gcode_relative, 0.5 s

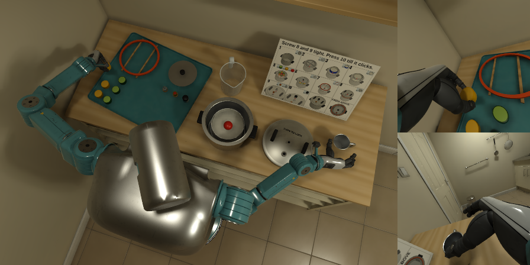R 422 -603 156, 84 -29 -45, -33 -94 0, 92, tips 15 -7 124, 21 101 125, 4 100 125. L 506 526 118, 12 -17 -98, -81 -59 0, 21, tips 16 -22 125, 15 -71 126, 6 -45 63. Base. Camera -42 -202 1395, 27 14 -95, 32 -95 -5

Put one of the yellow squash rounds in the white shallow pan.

T1 G91 G1 X0.0 Y0.0 Z0.0 A0.0 B0.0 C0.0 S92.9
T2 G91 G1 X-12.2 Y-80.0 Z37.0 A-0.3 B0.2 C-4.0 S6.5
